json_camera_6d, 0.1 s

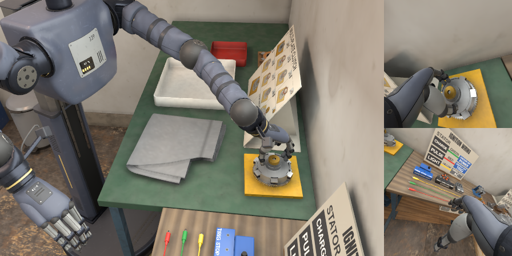R -275 212 769, 4 76 65, 87 30 -39, 96, tips 15 -12 123, 21 106 124, 4 106 125, -13 107 122, -28 104 102. L 248 93 1063, 4 76 65, -95 23 -21, 57, tips 15 -11 124, 24 -83 125, 6 -83 125, -10 -40 66, -21 -40 59. Camera 1705, -4 -76 -65
{"right": {"position": [-0.275, 0.212, 0.769], "rotation": [0.488, -0.585, 0.648, 0.872, 0.295, -0.390], "gripper": 0.096, "thumb": [0.015, -0.012, 0.123], "index": [0.021, 0.106, 0.124], "middle": [0.004, 0.106, 0.125], "ring": [-0.013, 0.107, 0.122], "little": [-0.028, 0.104, 0.102]}, "left": {"position": [0.248, 0.093, 1.063], "rotation": [0.308, 0.611, -0.729, -0.950, 0.228, -0.211], "gripper": 0.057, "thumb": [0.015, -0.011, 0.124], "index": [0.024, -0.083, 0.125], "middle": [0.006, -0.083, 0.125], "ring": [-0.010, -0.040, 0.066], "little": [-0.021, -0.040, 0.059]}}

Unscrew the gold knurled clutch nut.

{"right": {"position": [-0.275, 0.212, 0.769], "rotation": [0.488, -0.585, 0.648, 0.872, 0.296, -0.390], "gripper": 0.096, "thumb": [0.015, -0.012, 0.123], "index": [0.021, 0.106, 0.124], "middle": [0.004, 0.106, 0.125], "ring": [-0.013, 0.107, 0.122], "little": [-0.028, 0.104, 0.102]}, "left": {"position": [0.262, 0.095, 1.061], "rotation": [0.300, 0.619, -0.725, -0.953, 0.221, -0.206], "gripper": 0.058, "thumb": [0.015, -0.011, 0.124], "index": [0.024, -0.082, 0.125], "middle": [0.006, -0.083, 0.125], "ring": [-0.010, -0.040, 0.065], "little": [-0.021, -0.039, 0.060]}}
